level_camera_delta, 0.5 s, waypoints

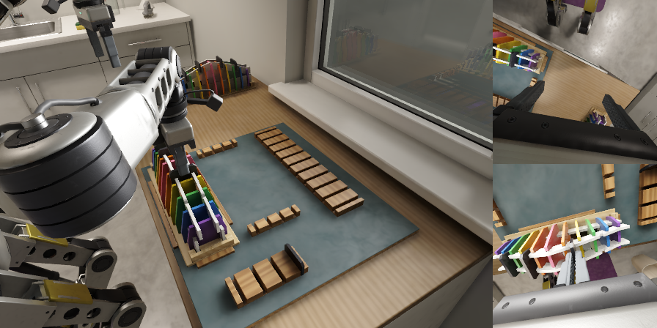R -152 375 480, 0 100 0, 45 0 -89, 5. L -372 234 774, 0 100 0, -64 0 77, 110. Base. Camera 528, -3 61 79, 100 5 0

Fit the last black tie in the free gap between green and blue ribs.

R501496499500499500511 L500500500 B500500500
